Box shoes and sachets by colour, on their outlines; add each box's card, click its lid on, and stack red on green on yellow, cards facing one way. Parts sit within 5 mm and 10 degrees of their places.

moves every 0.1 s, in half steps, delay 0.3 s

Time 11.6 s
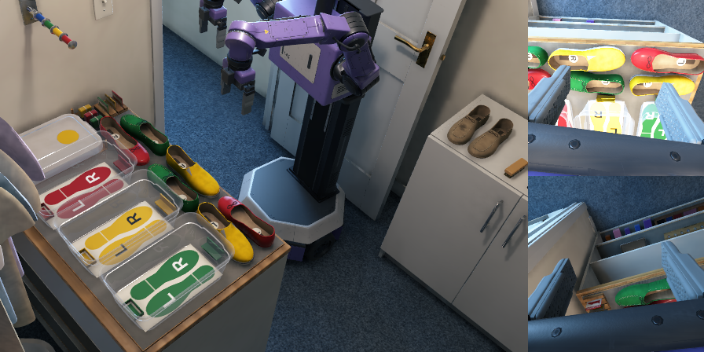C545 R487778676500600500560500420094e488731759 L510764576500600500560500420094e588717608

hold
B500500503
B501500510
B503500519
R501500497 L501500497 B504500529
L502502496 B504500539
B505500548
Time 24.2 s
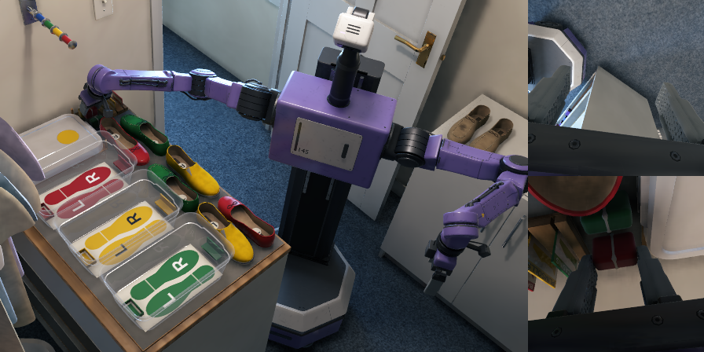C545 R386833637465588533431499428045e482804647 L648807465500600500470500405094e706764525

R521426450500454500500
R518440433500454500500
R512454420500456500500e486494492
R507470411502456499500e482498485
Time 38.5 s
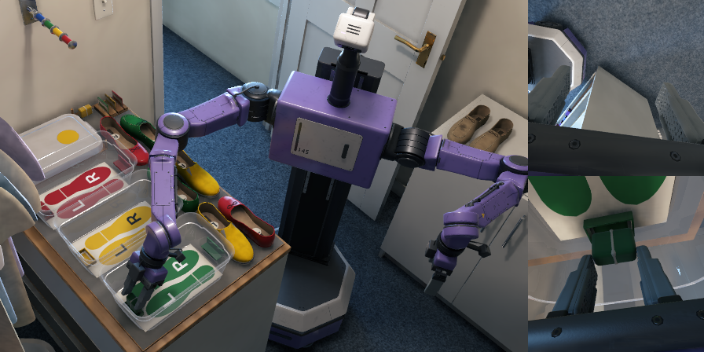C545 R453833449466588466571500430045e467776551 L648807465500600500470500405094e706764525

R498524501
R501524502
R501516502
hold
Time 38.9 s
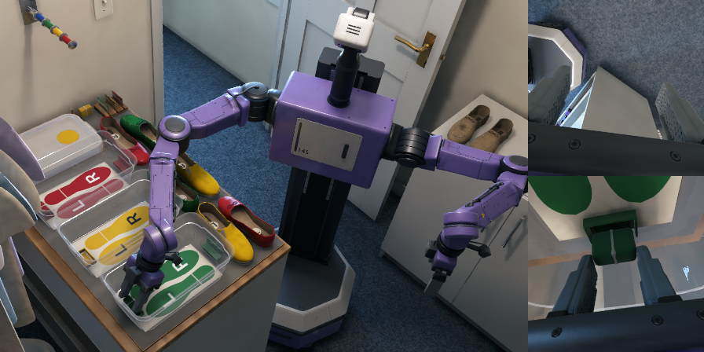C545 R451835448466588467571501430045e469777549 L648808465500600500470500405094e706764525

hold
R500502500500500500510
R500500500500500500508
hold
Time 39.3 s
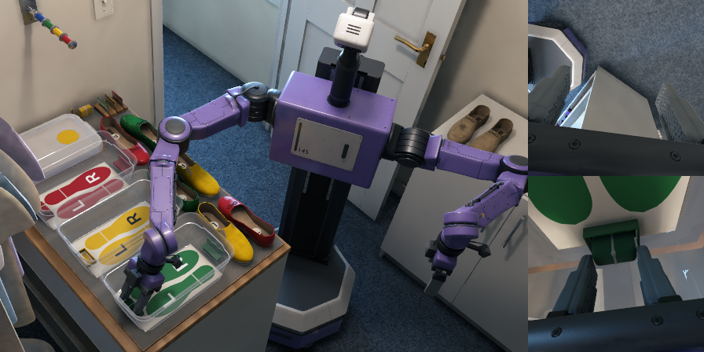C545 R451838448466588467571501430045e469778549 L648807465500600500470500405094e706764525

R502494503
R512476512
R522454524
R530426533500506500500e480466529
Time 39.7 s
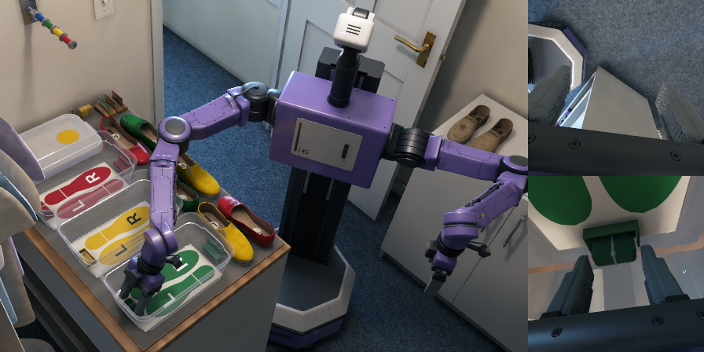C545 R451838448466588467571501429053e469778549 L648808465500600500470500405094e706764525

R535406542500512500500e481460530
R534394552500520500500e482458532
R528392565500526500500
R513408586502530499500
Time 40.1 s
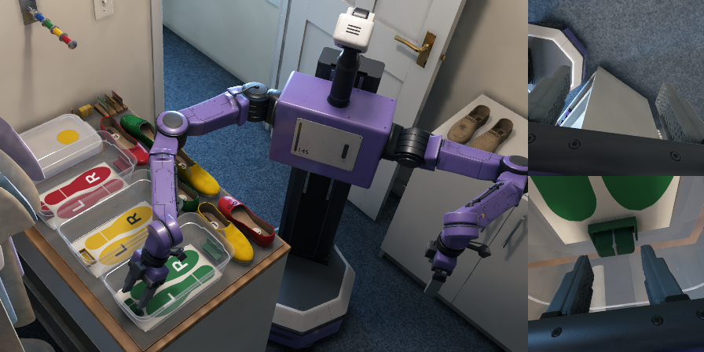C545 R454832452466588467570501429053e466774553 L648807465500600500470500405094e706764525

R493432607502530499497
R475462623502530499500
R463486631502530499500e464500597
R458498634502532499500e467516603
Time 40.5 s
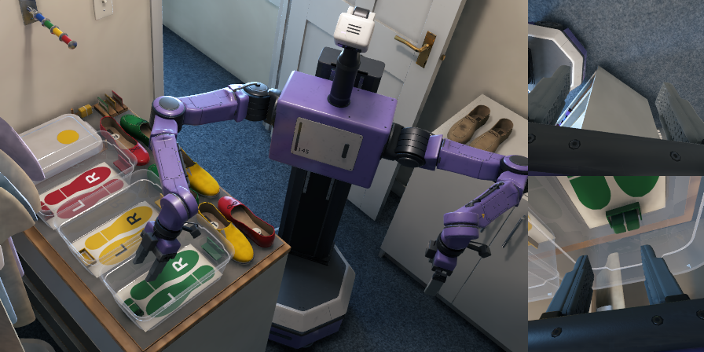C545 R459813462461588472560501420053e462766560 L648808465500600500470500405094e706764525

R455502633502532499500
R456500635502532499500
R456500635502530499500
R456502635502530499500
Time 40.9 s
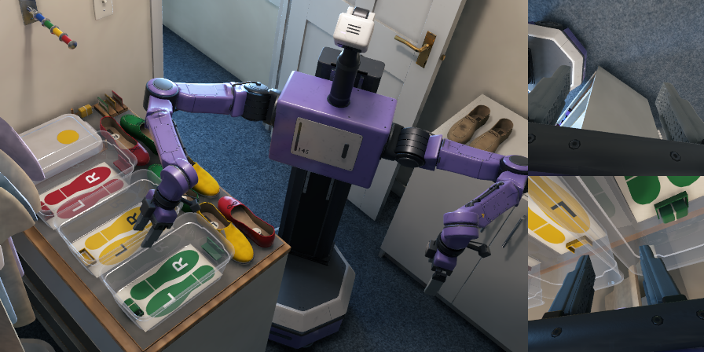C545 R454808485457588479544500410050e456765577 L648808465500600500470500405094e706764525

R458502634503530501500
R458504634503532501500
R458502634502532499500
R458502634502530499500
